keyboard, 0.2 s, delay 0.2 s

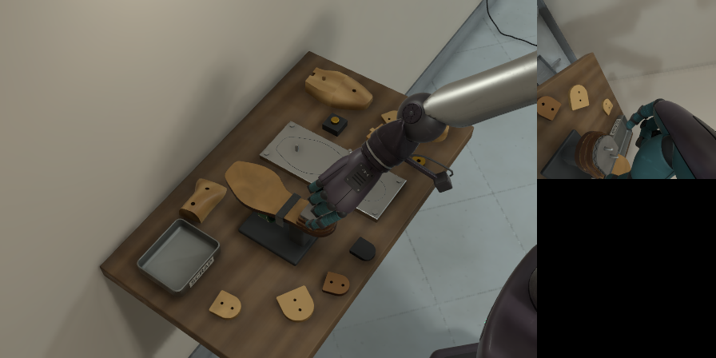R 43 982 663, -45 83 31, -57 0 -82, 46, tips 15 5 124, 15 89 125, 6 44 74, -10 40 66, -21 39 59. Camera 1158, -4 80 59, 100 5 0

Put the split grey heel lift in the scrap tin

-
